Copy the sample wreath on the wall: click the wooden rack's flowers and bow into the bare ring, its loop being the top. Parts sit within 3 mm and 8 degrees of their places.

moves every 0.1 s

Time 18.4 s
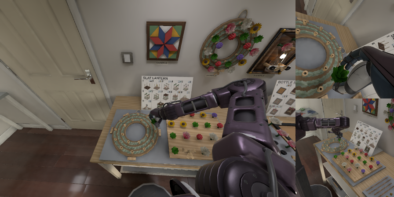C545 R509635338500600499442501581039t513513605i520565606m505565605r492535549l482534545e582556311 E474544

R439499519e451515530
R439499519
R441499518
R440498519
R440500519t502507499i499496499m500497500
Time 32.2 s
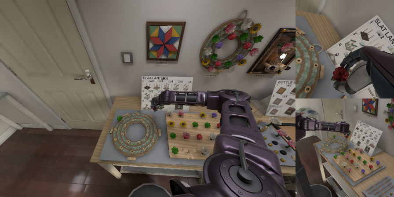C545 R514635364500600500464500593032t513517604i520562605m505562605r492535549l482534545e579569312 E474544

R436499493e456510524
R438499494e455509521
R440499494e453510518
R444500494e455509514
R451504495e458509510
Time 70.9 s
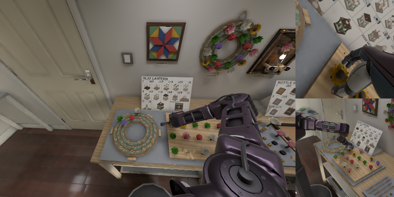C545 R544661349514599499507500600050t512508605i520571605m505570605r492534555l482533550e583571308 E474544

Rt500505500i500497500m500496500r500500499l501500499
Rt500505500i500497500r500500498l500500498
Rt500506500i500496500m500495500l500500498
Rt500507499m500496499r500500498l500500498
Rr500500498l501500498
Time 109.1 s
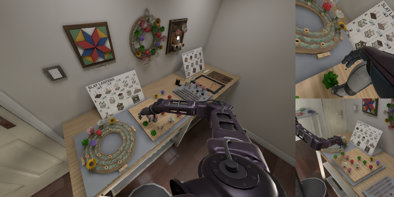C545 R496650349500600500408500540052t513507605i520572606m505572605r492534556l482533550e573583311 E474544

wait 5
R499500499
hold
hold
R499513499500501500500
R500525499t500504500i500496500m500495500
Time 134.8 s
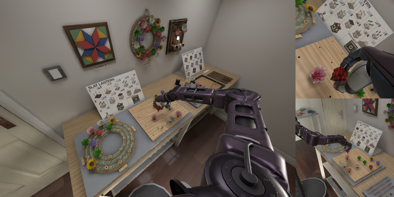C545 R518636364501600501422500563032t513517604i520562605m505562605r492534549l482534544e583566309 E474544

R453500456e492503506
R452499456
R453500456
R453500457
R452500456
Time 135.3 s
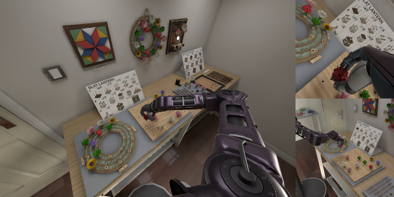C545 R496635343501600500422500563032t513517604i520562605m505562605r492534549l482534544e576570313 E474544

R452500456
R453500456e464519513
R453499457e459518513
R453500456e454518512
R452500456e449520509
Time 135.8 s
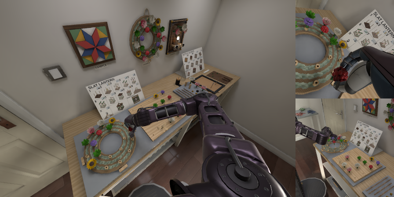C545 R474636323500600500423500563032t513517604i520562605m505562605r492534549l482534544e558579320 E474544

R453500456e446521505
R454499458e442514503
R457500460e441500505
R461502463500500501500e441489504
R467507468e447487501
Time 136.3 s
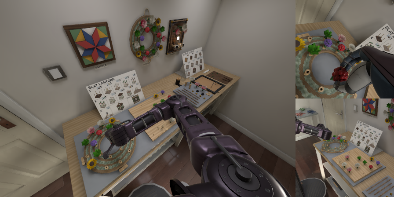C545 R453636304500600500423500563032t513517604i520562605m505562605r492534549l482534544e531583322 E474544

R474514474e455490497
R481522481e463493495
R487525488e474498495
R493523494
R498516497
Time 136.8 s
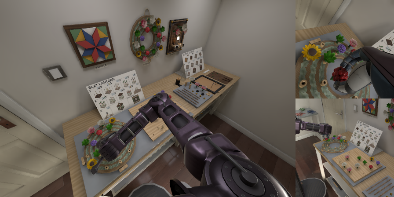C545 R445645296500600500423500563032t513517604i520562605m505562605r492534549l482534544e515581320 E474544

hold
hold
hold
R499500499
R499501499
R500508500
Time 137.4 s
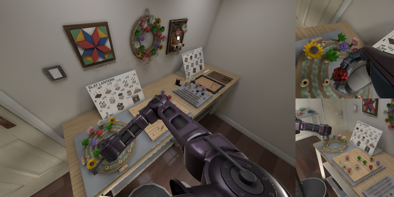C545 R445647296500600500423500563032t513517604i520562605m505562605r492534549l482534544e515583320 E474544

R501515500
R501517500
R500514499
R499510499
R500509499
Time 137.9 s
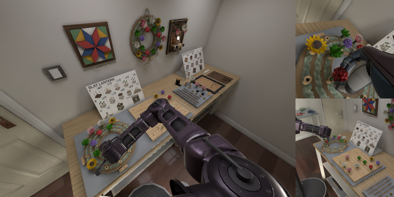C545 R445654296500600500423500563032t513517604i520562605m505562605r492534549l482534544e516587318 E474544

R500505499
hold
hold
R499502499t500511498i500494499m500495499r500501500
R498504499t501524493i499488497m499489496l500500501e496499499
R499505499t503537485i498481495m499482494
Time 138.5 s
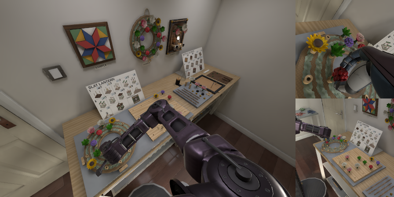C545 R445656296500600500423500563031t512518604i520561605m505561605r492535549l482534544e516588317 E474544

R499505499t505540481i497479493m499480492r499501499l500500499
R499507499t505540481i497478493m500480492l500501498
R499509499r500501498
R500512500m500480492
R500513500
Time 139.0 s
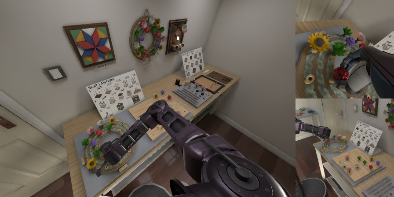C545 R444658296499600500423499563029t512519604i520560605m505560605r492536547l482535543e515589318 E474544

hold
hold
R499503500
R499496500
R499495500
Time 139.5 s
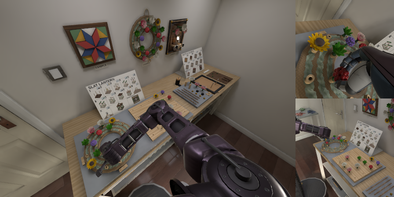C545 R444657296500600500423499563029t512518604i520560605m504560605r492536547l482535543e515588317 E474544

hold
R500496499
hold
R499498499500500499500
hold
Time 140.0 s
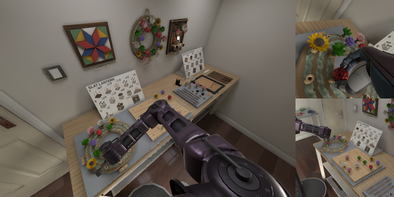C545 R445656296500600500423500563029t512518604i520560605m504560605r492536547l482535543e516588317 E474544

hold
hold
R500501499t502522494i499489498m501490497
R500503499t501500500i500499500m500499500
Rt500498500i500502500m500502500
R499500499t500497500i500504500m499504500
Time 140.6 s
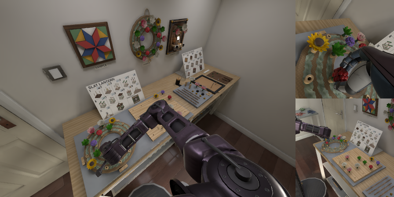C545 R445657296500600500423500563032t512516604i520561605m504561605r492536547l482535543e515588317 E474544

R499495499t500491499i500510500m500510500r500500501l500500501
R500490499t500497500i500504500m501504500r500500502l500500502
R501481499t500489500i500512500m501513500r500498505l500498504e500487506
R503474501i500508500m501508500r500499503l500499502e502482508
R511471506500499500500t501494500r500498503l501498504e512478512
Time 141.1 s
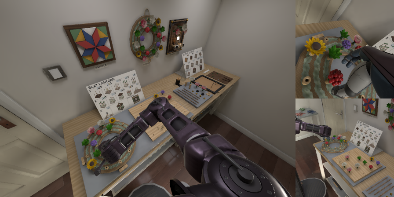C545 R445651296500600500423500563057t512504604i520575606m505575605r492535551l481534546e516584319 E474544

R522474513500498500500r500498503l501499503e526478514
R535483521500497500500e541479515
R543492526500496500500r500500502l500500501e551481512
R549499529500495500500l500500501e559482508
R551500530500494500500
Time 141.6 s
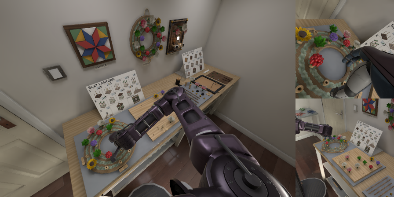C545 R461644306500600500419500559060t513503604i520576606m505576605r492533555l482533549e535575325 E474544

R552500531500494499500r500500501
R552500531500495499500
R552500530500495500500e559477489
R552500531500495500500e554478485
R552499531500494500500e551480481
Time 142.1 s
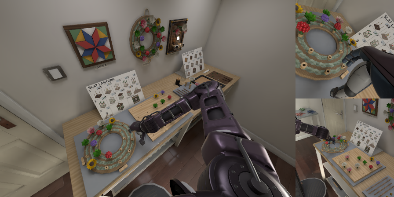C545 R484644319500600500415500552060t513503604i520576606m505576605r492533555l482533550e563565321 E474544

R551500531500495499500e549488477
R552499532500495500500e544490475
R552500531500495499500e536490477
R550499530500495499500e528485481
R546500528500495500500
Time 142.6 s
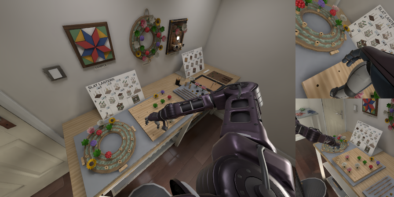C545 R511644336500600500410501544060t513503604i520576606m505576605r492533556l482533550e582559311 E474544

R540500525500495500500
R535500523
R530499520501498499500
R530500517500497499500
R536499521500495500500
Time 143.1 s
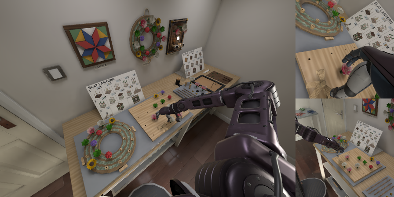C545 R528644347500600500408500539060t513503604i520576606m505576605r492533556l482533550e588557306 E474544

R541500524500495500500
R538502523501496500500
R530506518501496500500
R519511511
R510513506
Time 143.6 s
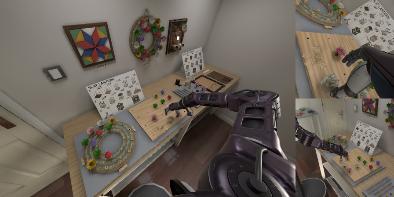C545 R544646356499600500405499533060t513503604i520576606m505576605r492533556l482533550e590563303 E474544

R503509502
hold
hold
R499501499
R499513499
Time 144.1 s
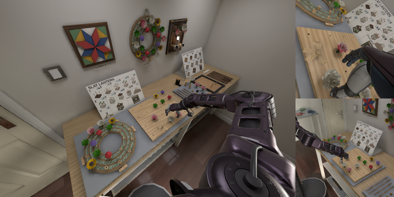C545 R545649357500600500405500533060t513503604i520576606m505576605r492533556l482533550e589564304 E474544

R499525499t500506500i500496500m500495500
R500527499
R500520499i500496500m500495500
R499510499t500504500i499499500m500498500
Rt500507500i499497500m500497500r500500498l500500498
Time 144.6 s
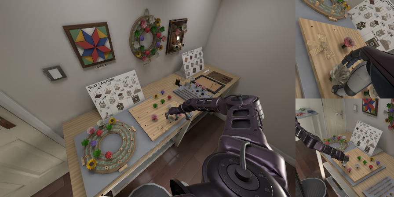C545 R545658357500600500405500533049t513509604i520572606m505571605r492533555l482533550e586570306 E474544

R499500498t499500500i500499500m500499500r500501500l501500500
Rt500499500i500496500l500500501
Rt500504500i500499500m500498500l500500501
Rt501509500i500498500m500496500r500500498l500500498
Ri500499500
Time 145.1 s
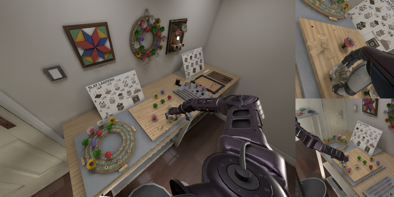C545 R545658357500600500405500533047t513511605i520570606m505570606r492534554l482533549e586570306 E474544

Ri500497499m500496499r500500497
Ri500497500l501500498
Rr500500498
Rr500500498l500500498
hold
hold
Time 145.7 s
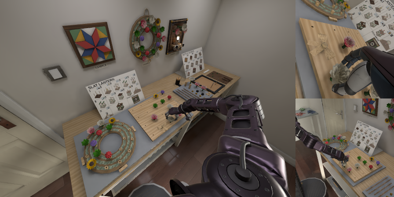C545 R545658357500600500405500533046t513511605i520570606m505569605r492534551l482533546e586570306 E474544

R499488500t500507499r499501498l500501499
R499475500
R500462500
R498458498
R493457496
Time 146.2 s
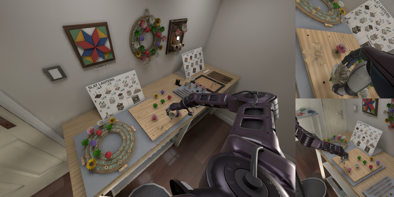C545 R545644357500600501405500533046t513511604i520570606m505569605r491535549l482534545e590564303 E474544

R485460493
R475469488
R466480484
R456490480
R448496477
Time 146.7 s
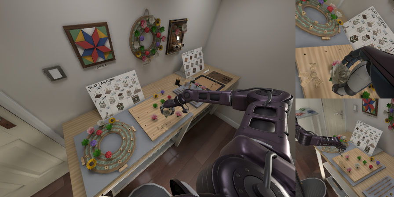C545 R530634350500600500405500533046t513511604i520570606m505569605r491535549l482534545e593559301 E474544

R444499475
R443500474
R443499473
R442499473
R443499474e468505524
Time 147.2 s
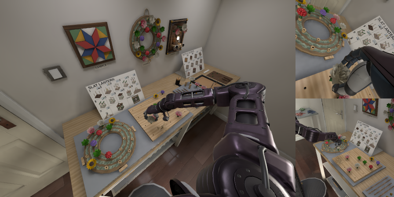C545 R504633339500600500405500532046t513511604i520570606m505569605r491535549l482534545e583559310 E474544

R443500474e464508524
R443500474
R443500474
R443500474
R443499473
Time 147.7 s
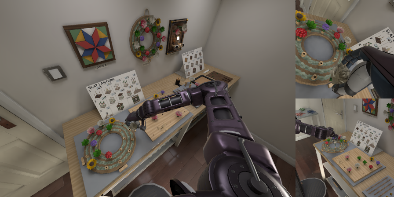C545 R477634326500600500405500533046t513511604i520570606m505569605r491535549l482534545e564565321 E474544

R443499473e447514514
R443499474e445512511
R443500474e442512507
R444500474e443511503
R444500473
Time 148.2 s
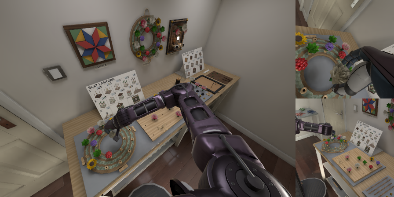C545 R450634314500600500406500533046t513511604i520570606m505569605r491535549l482534545e538571326 E474544

R444499473
R444499473
R444499474e442506486
R447500475e447504484
R452501477e452503482
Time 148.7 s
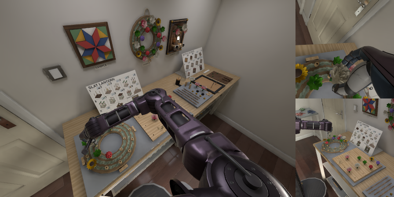C545 R425634303501600500406501533046t513511604i520570606m505569605r491535549l482534545e511575321 E474544

R458505480
R465510483
R473519487
R481525491
R490525495e494525485
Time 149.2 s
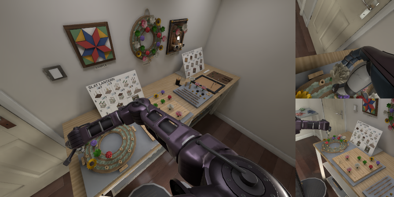C545 R411641297501600500406501533046t513511604i520570606m505569605r491535549l482534545e495580312 E474544

R496520498e501526488
R500511499e504518493
hold
hold
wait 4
R501500500
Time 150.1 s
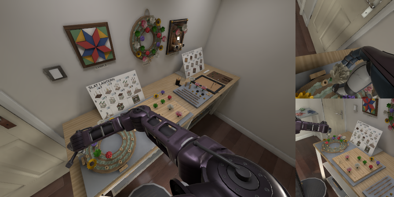C545 R410646296500600500405500533046t513511604i520570606m505569605r491535549l482534545e496587308 E474544

hold
hold
hold
R500508498e501510496
R500515497e503519491
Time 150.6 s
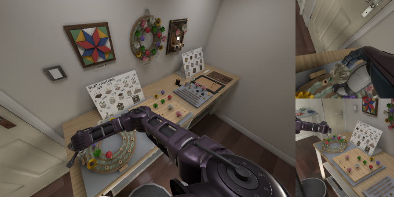C545 R410647296500600500405500533046t513511604i520570606m505569605r491535549l482534545e496588308 E474544

R500517497e503521490
R500513498e503515491
R500510499e502512493
R500509499e502510494
Re501507496
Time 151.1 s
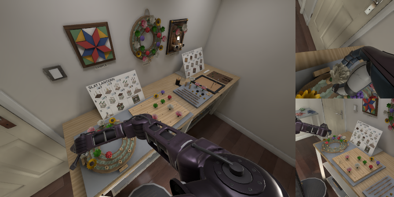C545 R410653296500600500405500533046t513511604i520570606m505569605r491535549l482534545e497595304 E474544

R500502499
hold
hold
R500502500t500509499i499495499m501495499
R500504501t501518497i498491499m500491498
R500505501t502527493i498487498m500487497l500501499
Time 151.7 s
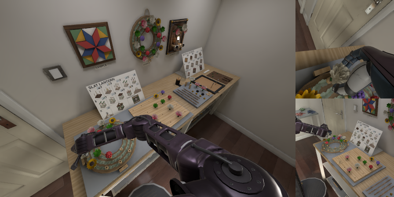C545 R410654296500600500405500533045t513511604i519569605m505569605r491535549l482534545e497596303 E474544

R500505500t502528494r500501499
R499507499t502528493i499486498m500486497l500501499
R499510498r500501499
R499512499r500501499l500500499
R500513499
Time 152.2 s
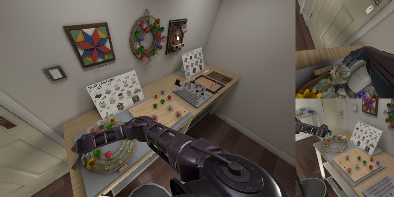C545 R409656297499600500405499533044t512511604i519568605m505568604r491536548l481535543e496597303 E474544

hold
R499512499
hold
hold
R500503500
R500496499
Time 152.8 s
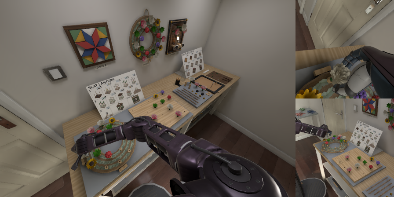C545 R410655297500600500406500533044t512511604i519568605m505568604r491536547l481535543e496597303 E474544

R500495499
hold
hold
hold
R499498499
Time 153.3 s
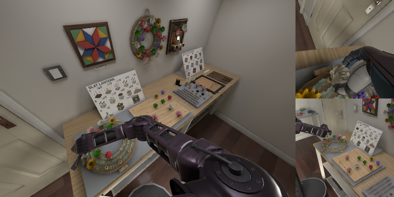C545 R410654296500600500406500533044t513511604i519568605m505568605r491536547l481535543e497597303 E474544

hold
hold
R500501499t501526494i500489499m500488497
R500502499t500512499i500495500m500495499
R500502499t500499500i500501500m500501500
Rt500497500i499502500m500502500
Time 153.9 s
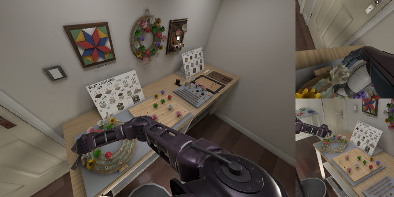C545 R410655296500600500406500533047t513509604i520569605m505569605r491536547l481535543e497597303 E474544

R500496499t500496500i499505500m500504500
R500490499t500491499i500509500m500509500r500500501l501499502
R503481501t500493500i501506500m500507500r500497503l501499504
R507475503500501500500t500497500i501502500m500503500r500499503
R518475508500502500500t500501500r500499505e517488519
